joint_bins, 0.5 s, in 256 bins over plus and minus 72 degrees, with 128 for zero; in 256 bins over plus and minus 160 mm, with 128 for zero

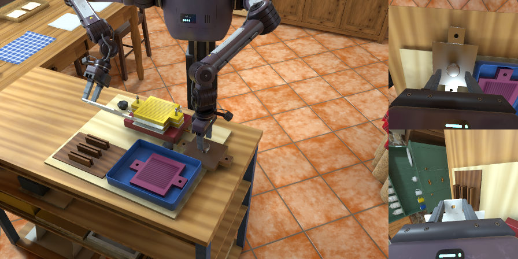R joints 80 91 -94 132 -41 -50 39, 492 -375 184, 74 -26 -62, -59 21 -78, 43. L joints 102 9 -125 69 -62 22 42, 570 73 87, -1 0 -100, 94 -35 -1, 58. Torso joints 783. Base. Camera 1584 165 1052, -74 -10 -67, -11 99 -2

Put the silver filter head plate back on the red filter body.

148 104 133 128 64 165 182 74 128 128 128 128 128 128 128 134 130 128 128 128
